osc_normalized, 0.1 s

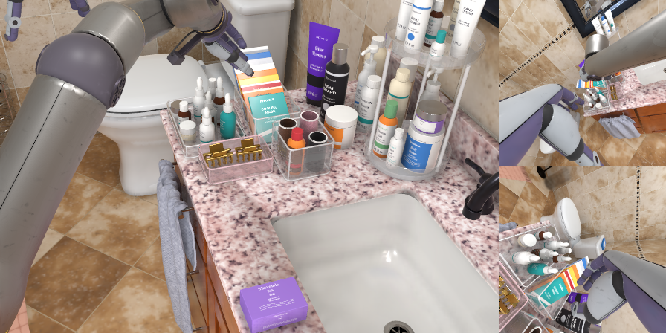R 762 -63 191, 50 -41 -76, 53 84 -10, 32, tips 16 27 137, 25 76 138, 6 76 138, -11 31 88. L 455 89 347, 0 0 -100, -98 18 0, 106, tips 17 12 136, 28 -115 137, 6 -116 138, -18 -116 134. Camera -32 -648 722, 64 45 -62, 59 -81 2

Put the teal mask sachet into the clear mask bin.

[0.000, 0.000, 0.000, 0.000, 0.000, 0.000, 0.39, 0.000, 0.000, 0.000, 0.000, 0.000, 0.000, 0.000, 0.000, 0.000, 0.000, 0.000, 0.000, 0.000, 0.000, 0.000, 0.000, 0.000, 0.000, -1.00, 0.000, 0.000, 0.000, 0.000, 0.000, 0.000, 0.000, 0.000, 0.000, 0.000, 0.000, 0.000]
